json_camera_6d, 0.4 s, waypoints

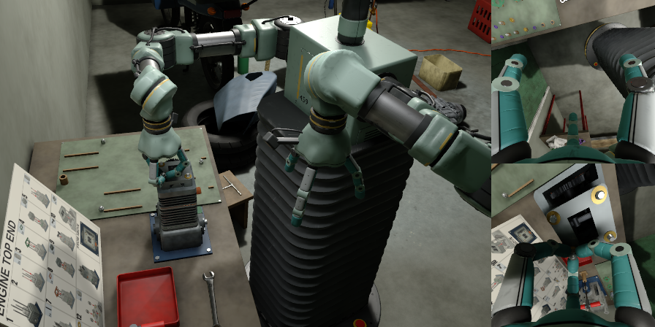R -193 37 1115, -3 77 64, 74 45 -51, 9, tips 0 -12 132, 10 7 132, -11 6 132. L 128 51 868, -3 77 64, -51 -56 65, 142, tips 0 82 147, 71 -41 147, -71 -41 147. Base. Camera 971, 3 -77 -63
{"right": {"position": [-0.193, 0.037, 1.115], "rotation": [0.677, -0.454, 0.580, 0.736, 0.447, -0.509], "gripper": 0.009, "thumb": [0.000, -0.012, 0.132], "index": [0.010, 0.007, 0.132], "middle": [-0.011, 0.006, 0.132]}, "left": {"position": [0.128, 0.051, 0.868], "rotation": [-0.859, 0.305, -0.412, -0.511, -0.559, 0.653], "gripper": 0.142, "thumb": [0.000, 0.082, 0.147], "index": [0.071, -0.041, 0.147], "middle": [-0.071, -0.041, 0.147]}, "base": [0.000, 0.000, 0.000]}

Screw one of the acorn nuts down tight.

{"right": {"position": [-0.193, 0.037, 1.116], "rotation": [0.984, 0.135, -0.121, -0.179, 0.620, -0.764], "gripper": 0.000, "thumb": [0.000, -0.007, 0.129], "index": [0.003, 0.001, 0.126], "middle": [-0.002, 0.002, 0.126]}, "left": {"position": [0.128, 0.051, 0.868], "rotation": [-0.859, 0.305, -0.412, -0.511, -0.559, 0.653], "gripper": 0.142, "thumb": [0.000, 0.082, 0.147], "index": [0.071, -0.041, 0.147], "middle": [-0.071, -0.041, 0.147]}, "base": [0.000, 0.000, 0.000]}
